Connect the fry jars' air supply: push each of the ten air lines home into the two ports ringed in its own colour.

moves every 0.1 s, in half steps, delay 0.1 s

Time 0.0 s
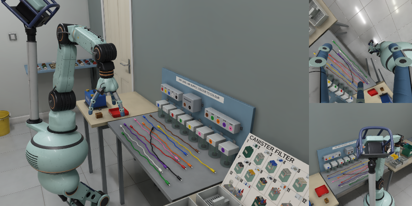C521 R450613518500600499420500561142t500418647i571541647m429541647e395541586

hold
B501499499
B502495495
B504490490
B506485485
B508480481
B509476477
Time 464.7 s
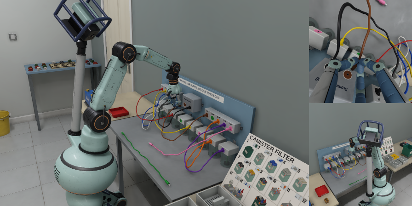C521 R536657640512599506450501586000t500486646i503502647m494503643e462564590

hold
R502498501
R505496503
R507496504500502500500
R509498504
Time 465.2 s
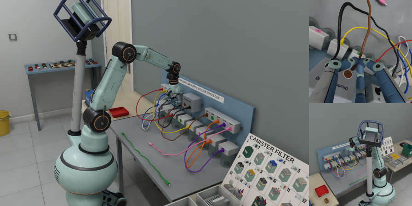C521 R537657641512599506450501587000t500486646i503502647m494503643e463564590

R509498504499502497500
R509496504
R506498505
R508502506
R509504504
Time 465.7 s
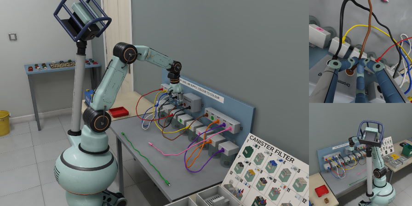C521 R539656642513599506451501587000t500486646i503502647m494503643e464565592

R507504504
R505502503
R504500504
R505500503
R507500504t500525485i470483472m524486480
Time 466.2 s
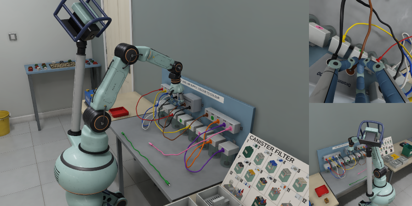C521 R541657643513599506451501587000t500486646i503502647m494503643e465566593

R507500504503500495500t500529481i466481465m528484474
R507502504507500486500t500532477i463479458m531482468
R512500504507500486500t500535473i460477451m534480462
R515500505t500538469i458476444m537479457
R519502507t500539467i457476440m538478453
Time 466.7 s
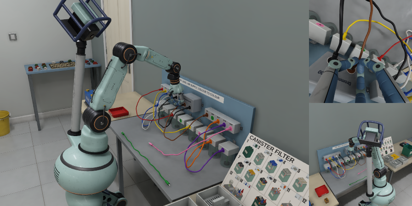C521 R542657643520598509451502587000t500486646i503502646m495503643e463565591

R504502502500500500500m537478454
R500500500501500498500
hold
hold
hold
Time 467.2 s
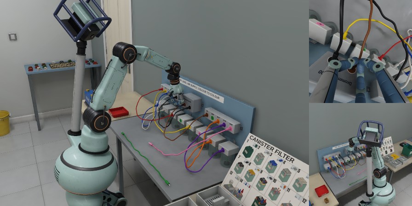C521 R542657643520598509451502587000t500486646i503502646m495502643e463564591

hold
hold
hold
hold
R505500503502500496500
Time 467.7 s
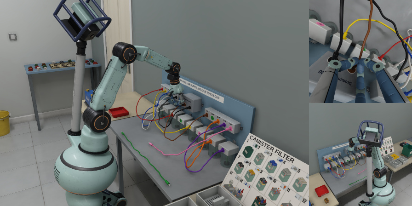C521 R542657643520598509451502587000t500486646i503502646m495502643e463564591

R507500504
R511500505
R514500507501500498500
R519498507
R522500509
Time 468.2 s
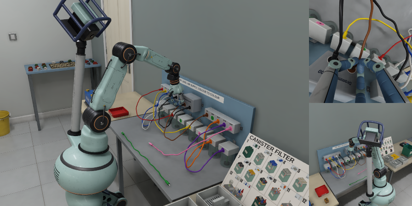C521 R542657644521597510451502587000t500486646i503502646m496503643e463565591

R524500510
R528500512
R528502512
R504502502500500500500
R504500502501500498500
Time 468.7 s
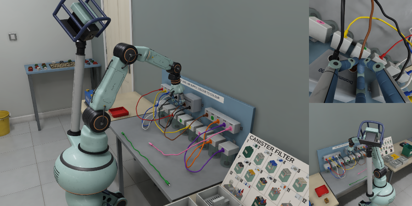C521 R543657644521597510451502587000t500487646i503502646m496503643e464565592

hold
hold
hold
hold
hold
R501498498t500534473i461478451m533481462
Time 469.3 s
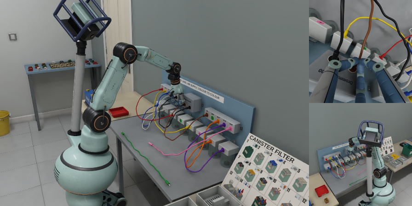C521 R543657644521597510451502587000t500487646i503502646m495503643e464565592

R494498495501500498500t500516489i481489480m515491487
R487500491501500498500t500493499i511507498m489506502
R480498490t500486501i521512500m481512504
R475492487t500483503i524514502
R479486489t500490502i515509502
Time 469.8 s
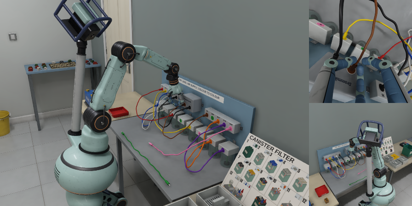C521 R539657642522597510451502587031t500474646i519511646m480511646e460563589

R477474488t500497500i505503501m495503501
R470468485499498502500t500501500
R453488470498490504500
R438518458497480505500
R437550453496474509500
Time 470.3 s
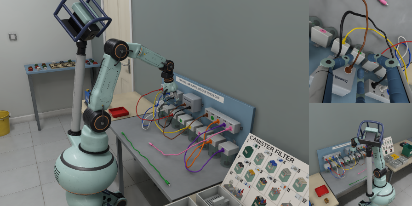C521 R528654635519598511445502583040t500472647i525514646m476514647e451558582

R442572455493472510500
R445580457493470510500
R445582457493470510500
R444582456493470510500
R447580458492470507500
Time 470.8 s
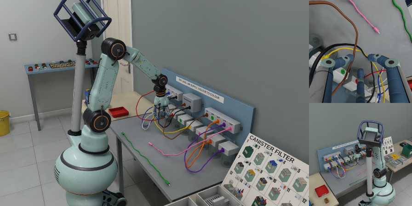C521 R512676623508599508423501564040t500472647i525514647m476514647e451558581

R447582458492472507500
R447586458492472507500
R457588465492474507500
R470584476493478505500
R484570487495488502500
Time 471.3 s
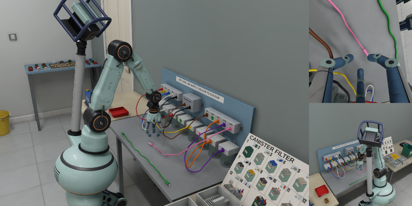C521 R500699612500600502410499543040t500472647i525514647m476514647e461562587

R496548496
R498524499
R498506499
hold
hold
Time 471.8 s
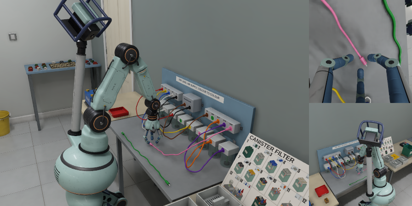C521 R499706612501600501409500542040t500472647i525514647m476514647e465565590

hold
R502502501t500505500i496497500m504497500
R504506502
R504510502t500505500i496497500m504497500
R504510502499498502500t500505498i494497498m506497498
R504510500t500513494i484491492m516491492
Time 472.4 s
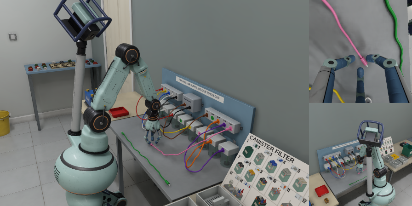C521 R500707612501600501409500542031t500477647i521512647m479512647e466566591

R504512500t500499500i499500500m500500501
R502512501t500496502m496503502
R502510501498500499500
R500510500m497502501
R500512500
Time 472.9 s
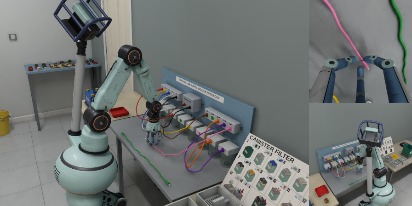C521 R501710612500600500409500541026t500479646i518510646m482511646e470569593

R500512500
R500510500
R500510500
R500512500
R500500500
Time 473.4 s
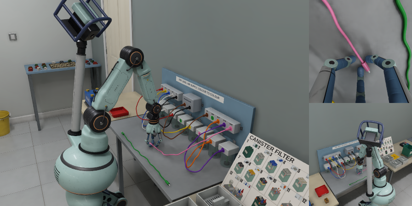C521 R501713612500600500409500541026t500479646i518511646m482511646e472570594

Rt500499501i501500501
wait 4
Rt500501500i499499500
Rt500505500i496497500m504498500
R500502500
Rt500505500i495498500m504497500
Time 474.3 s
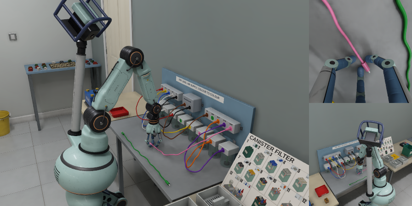C521 R501713612500600500409500541022t500481647i517509647m483510647e471570594

Rt500505500i495498500m504497500
Rt500505500i495498500m504497500
Rt500505500i499500500m504498500
Rt500505500m505498500
Rt500505500m506498500
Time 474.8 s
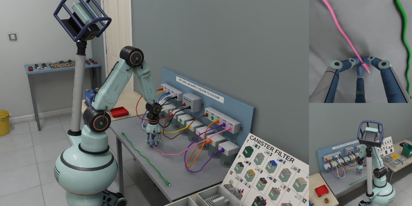C521 R501713612500600500409500541012t500488647i513507647m487507647e471570594

R500504500t500506500m506497500
Rt500506499m506497499
Rt500506499m506497499
Rt500506499m506497499
Rm506497499
